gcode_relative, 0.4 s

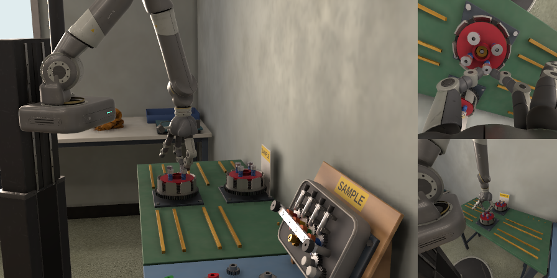R 380 235 123, 0 0 -100, -76 65 0, 13, tips 0 -21 176, 30 121 161, 0 15 177, -30 124 158. Base. Camera 1012 -1365 594, -31 93 -22, 95 32 -1

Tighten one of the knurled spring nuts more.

G91 G1 X0.3 Y0.1 Z0.1 A-0.1 B0.4 C-49.0 S0.0
M100 (thumb) 0.0 9.1 -4.4
M100 (index) 0.0 -10.7 8.8
M100 (middle) 0.0 -11.4 -6.3
M100 (ring) 0.0 -10.9 7.6
M100 (base) 0.2 0.0 -0.1
